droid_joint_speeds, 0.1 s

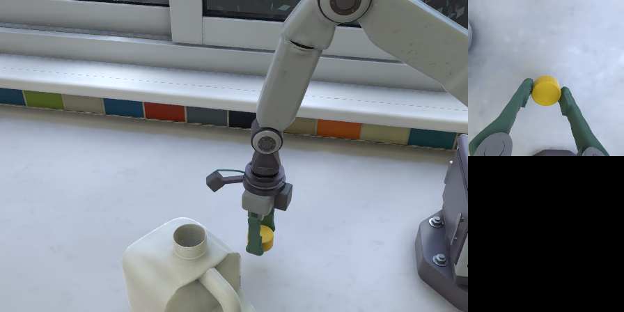R joints -8 53 111 0 14 -160, 392 54 63, 1 0 -100, -21 -98 -1, 46. Camera 312 751 778, 14 -78 -61, -98 -18 0

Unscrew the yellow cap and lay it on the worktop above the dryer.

[0.00, 0.35, -0.13, 0.01, -0.21, -0.01, 0.64]
